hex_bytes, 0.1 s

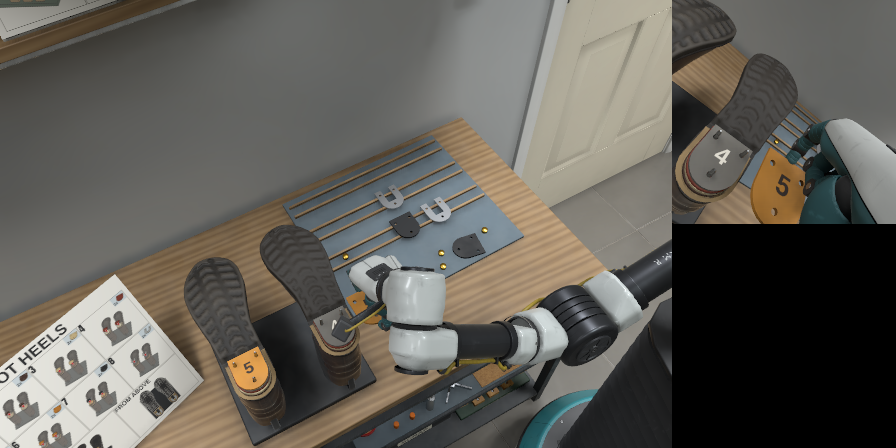R -9 887 478, 1 100 3, -48 -2 88, 40, tips 15 10 119, 15 86 120, 6 45 62, -10 43 56, -22 42 51. Base. Camera 1956, -6 81 59, 100 7 0

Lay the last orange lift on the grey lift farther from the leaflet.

8137EF8057FA7F680CBD5800800800800800800800800800800800800800800800800800800
